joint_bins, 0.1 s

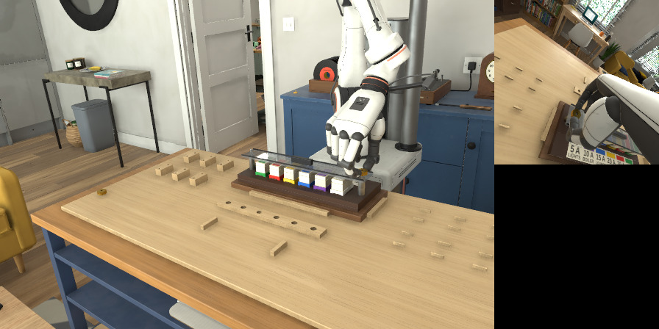R joints -37 -7 123 -52 50 56, 499 231 943, -1 -1 -100, 99 -14 -1, 10, tips 25 44 155, 25 87 157, 8 62 105, -14 57 94, -31 56 85. Torso joints 407. Base. Camera 1372 618 1358, -71 -60 -37, -62 78 -7

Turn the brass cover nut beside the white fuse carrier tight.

121 135 121 114 152 153 0 128 131 127 128 127 126 128 128 126 128 127 127 128 128 127 128 128 128 128
